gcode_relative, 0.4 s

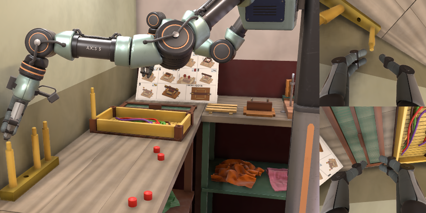R 571 -205 990, 17 0 -98, 0 100 0, 28, tips 0 -23 146, 12 22 147, -12 22 147. L 597 634 979, 33 26 -91, -62 79 0, 28, tips 0 23 146, 12 -22 147, -12 -22 147. Base. Camera -75 1340 1278, 35 -90 -26, -93 -36 0

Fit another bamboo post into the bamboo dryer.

T2 G91 G1 X1.2 Y-2.8 Z-34.1 A0.0 B0.0 C0.0 S28.2
